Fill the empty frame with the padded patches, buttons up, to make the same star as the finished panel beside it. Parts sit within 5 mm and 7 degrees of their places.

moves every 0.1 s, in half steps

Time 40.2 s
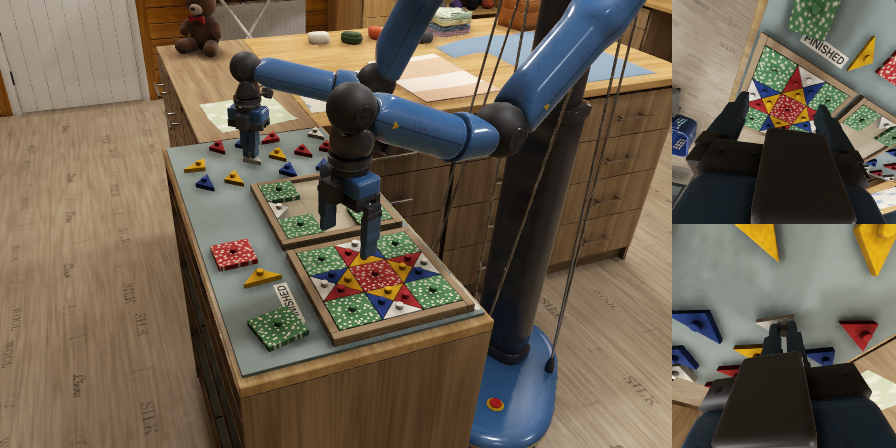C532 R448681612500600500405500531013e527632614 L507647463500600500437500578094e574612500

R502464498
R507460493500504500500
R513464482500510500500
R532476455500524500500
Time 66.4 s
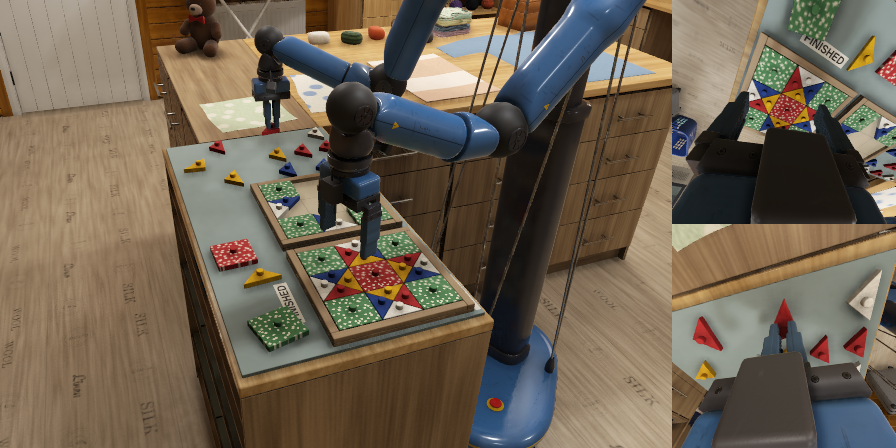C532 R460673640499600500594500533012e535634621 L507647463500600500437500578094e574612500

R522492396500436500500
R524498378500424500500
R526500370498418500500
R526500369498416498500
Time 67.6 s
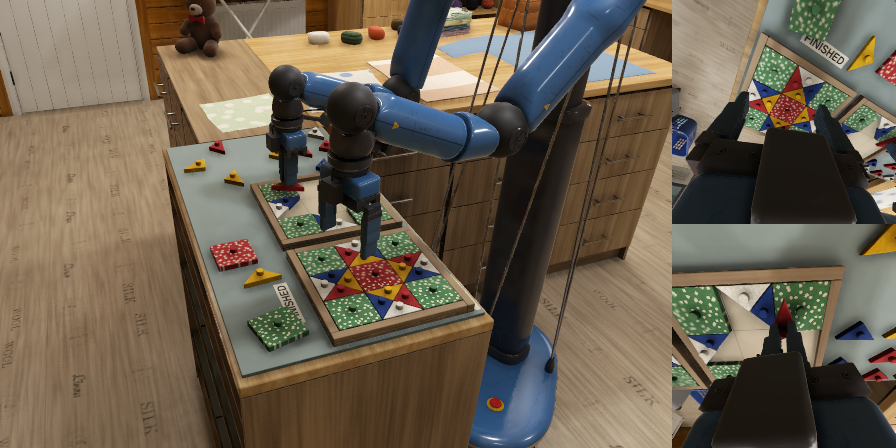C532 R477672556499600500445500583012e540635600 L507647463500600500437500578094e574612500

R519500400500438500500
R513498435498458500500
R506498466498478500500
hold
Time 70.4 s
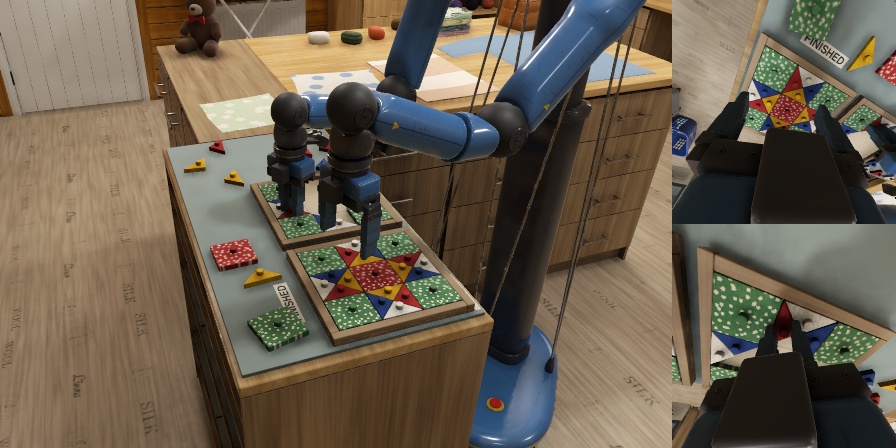C532 R479680540500600500420500560023e537632593 L507647463500600500437500578094e574612500

R500486500
R500472502
R494468509
R486474520
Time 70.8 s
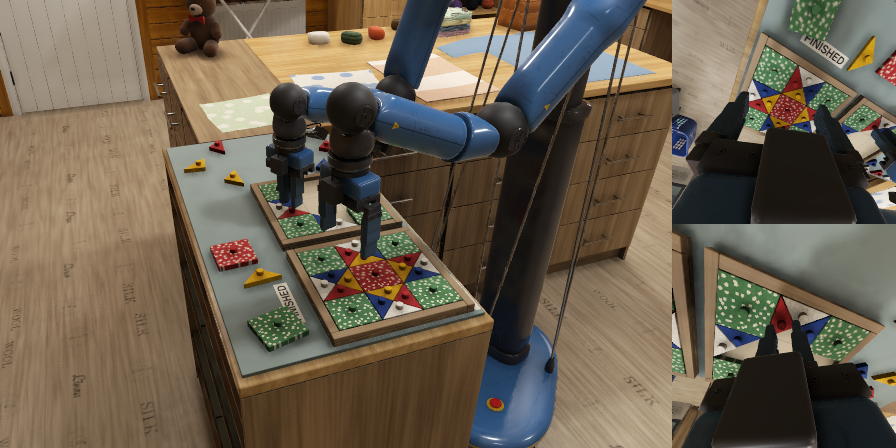C532 R479675540500600500420500559023e537632593 L507647463500600500437500578094e574612500

R470482548
R451492577
R437498597500502500500
R431500608
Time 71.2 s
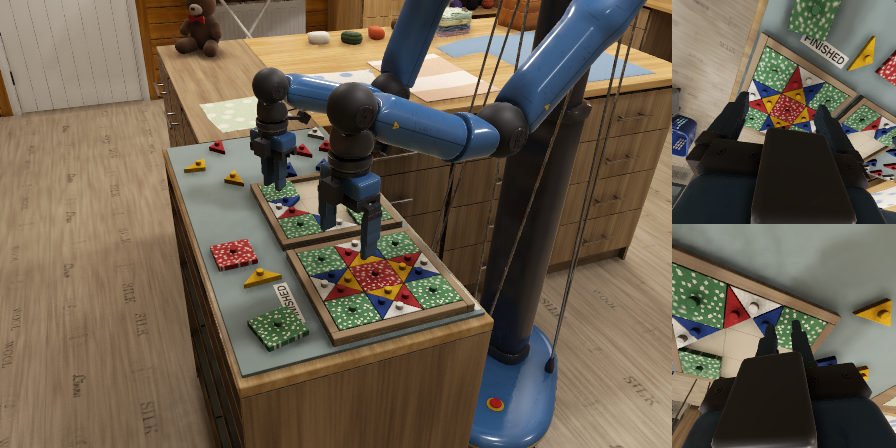C532 R467673559501600499420501560023e534632598 L507647463500600500437500578094e574612500

R430500612500502500500
R429500612502504500500
R429500610
R429502612502502500500
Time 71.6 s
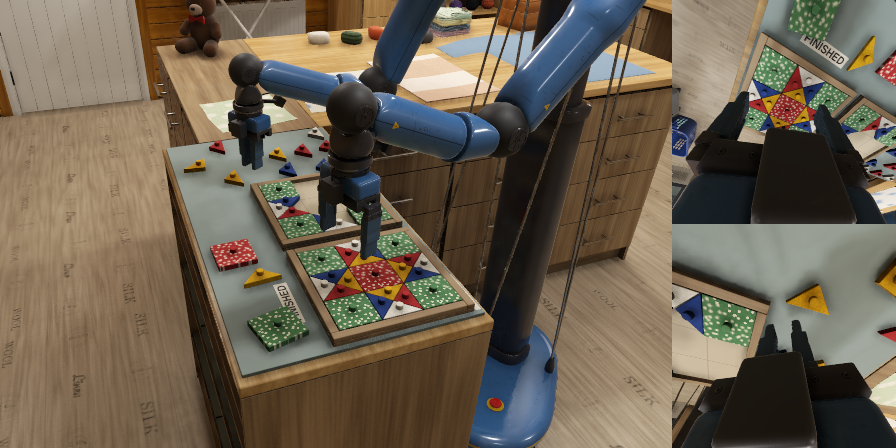C532 R451673583501600499421501562023e527631604 L507647463500600500437500578094e574612500

R427500611
R427500611502502502500
R429500612
R429500610500502500500
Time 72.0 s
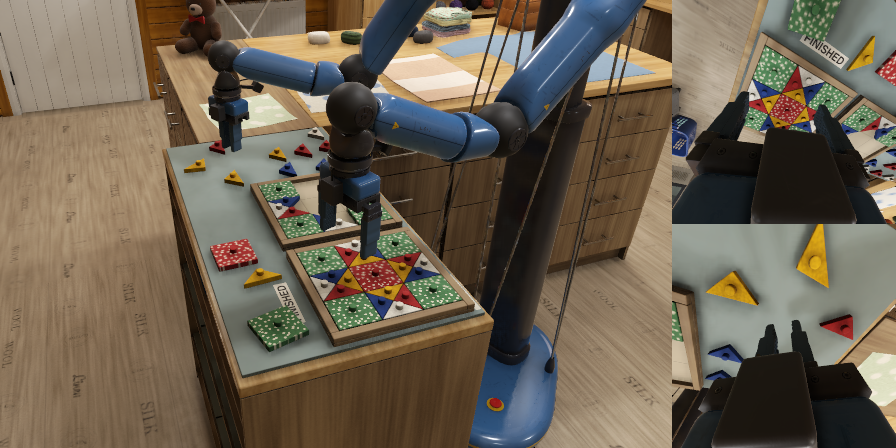C532 R437673605500600500422501563023e516626611 L507647463500600500437500578094e574612500

R432500604500502500500
R437500595
R456500568502502502500
R473500540
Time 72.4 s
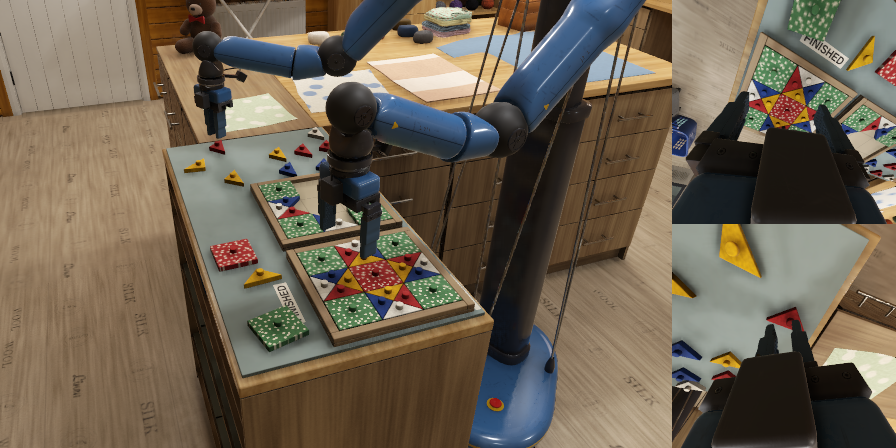C532 R424674625501600499423501564023e503617619 L507647463500600500437500578094e574612500

R489498516
R497498504
hold
hold
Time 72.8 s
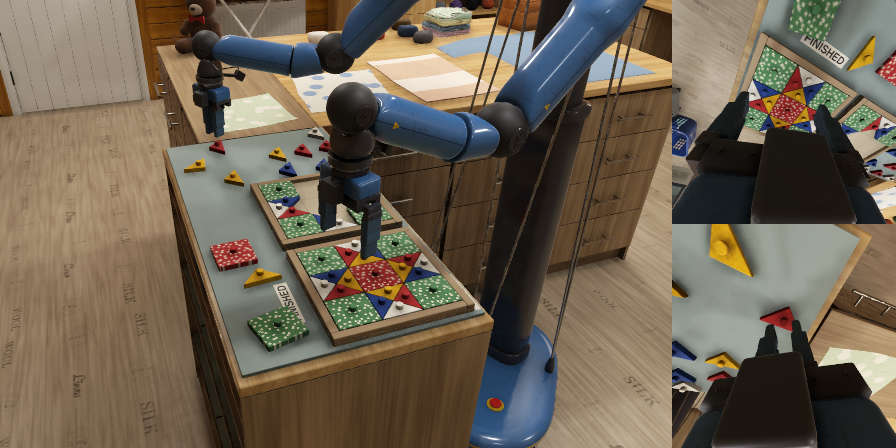C532 R423674627500600500423500564023e502616620 L507647463500600500437500578094e574612500

hold
hold
R502514500
R504530501
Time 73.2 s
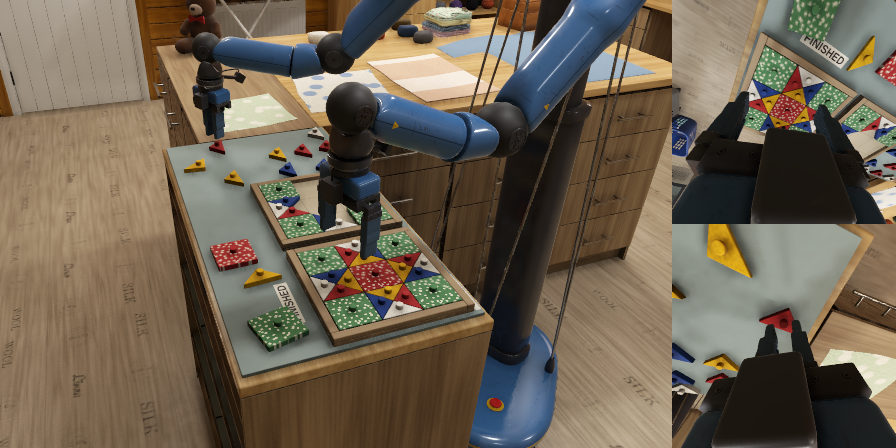C532 R423676627500600500423500564023e502616620 L507647463500600500437500578094e574612500

R504532501500502500500
R502526502
R502518502
R502510500
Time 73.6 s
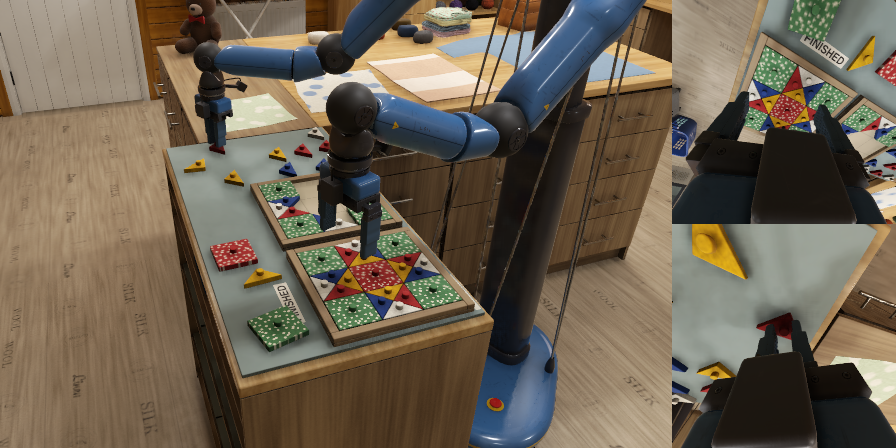C532 R423681628500600500424500565023e502616620 L507647463500600500437500578094e574612500

R500504500
hold
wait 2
R500500500500500500477
hold
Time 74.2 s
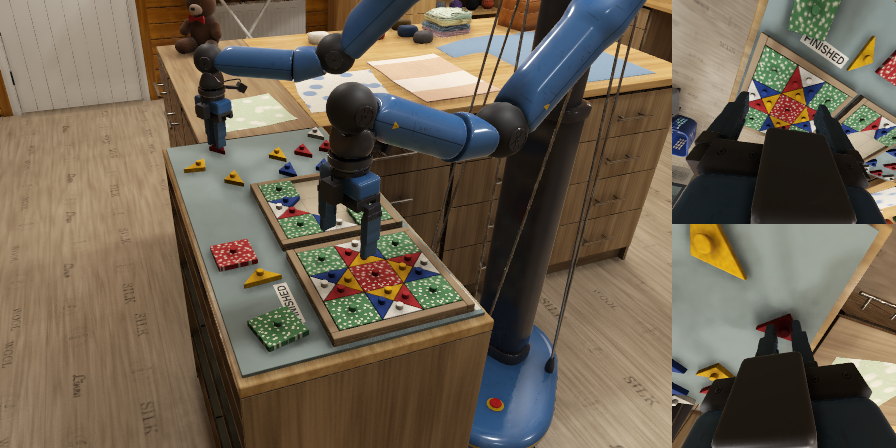C532 R423682628500600500424500565023e502616620 L507647463500600500437500578094e574612500

hold
hold
R502498500
hold
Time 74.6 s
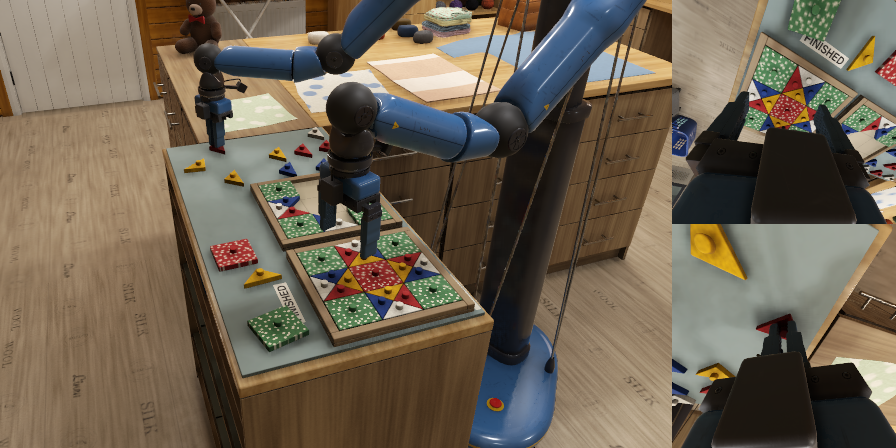C532 R423682628500600500424500565012e502616620 L507647463500600500437500578094e574612500

R500490500
R500472500
R503460496
R510460489
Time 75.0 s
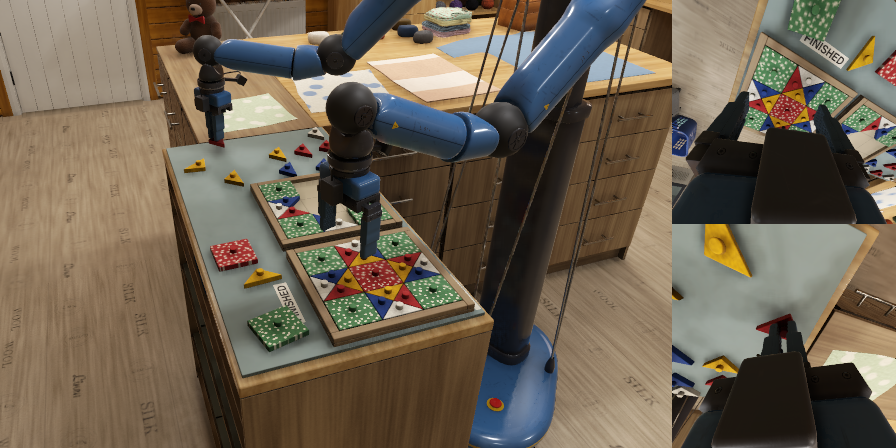C532 R423675627500600500424500565012e503617620 L507647463500600500437500578094e574612500

R527470472
R549484449
R567492428500498498500
R579496416
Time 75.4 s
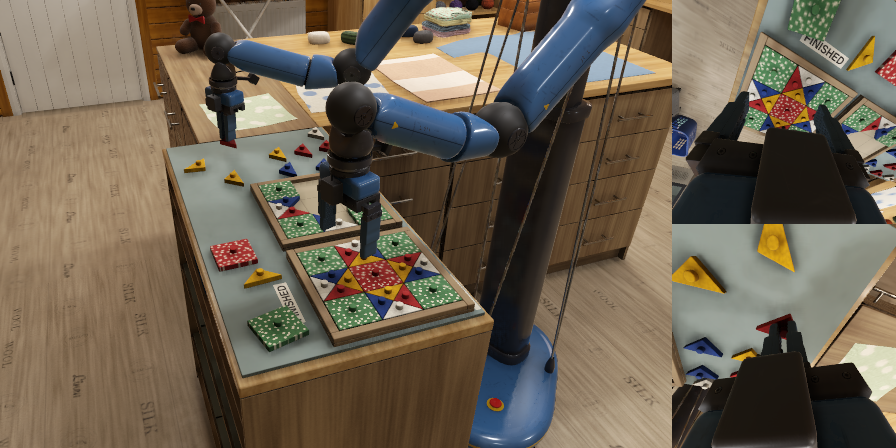C532 R435672615500600500423500564012e512624616 L507647463500600500437500578094e574612500

R584500411500498500500
R586502409
R586500409498498498500
R584500409498496498500
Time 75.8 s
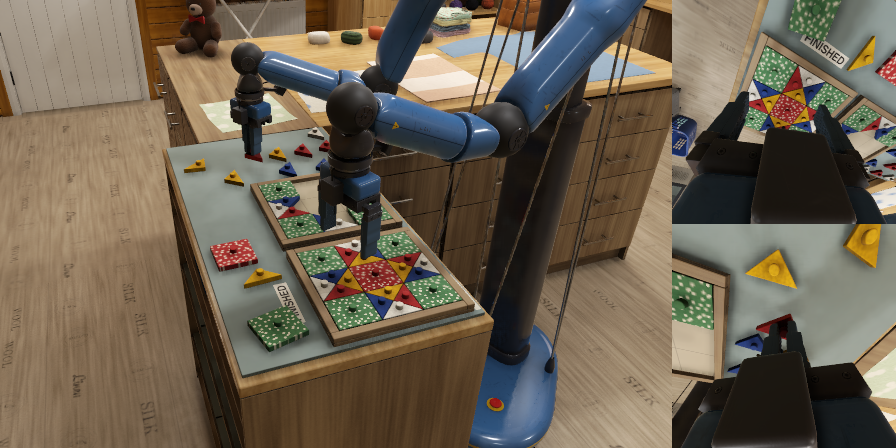C532 R454672595500600500422500563012e528632609 L507647463500600500437500578094e574612500

R584502409
R586502409
R586500409498498500500
R584500409
